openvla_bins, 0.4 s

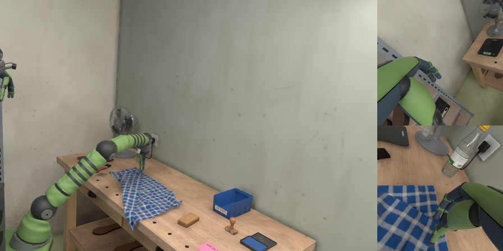R -312 288 2106, -9 99 14, -10 -15 98, 31, tips 15 18 147, 23 64 144, 6 64 144. L -962 -149 1666, -10 97 21, 19 23 -95, 118, tips 15 27 141, 23 -110 144, 6 -110 144. Camera 816, 10 -97 -21

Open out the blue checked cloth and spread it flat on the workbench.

125 150 129 127 136 130 66 128 128 128 128 128 128 128 128 128 128 128 128 128 128 128 255 128 128 128 128 128 128 128 128 128
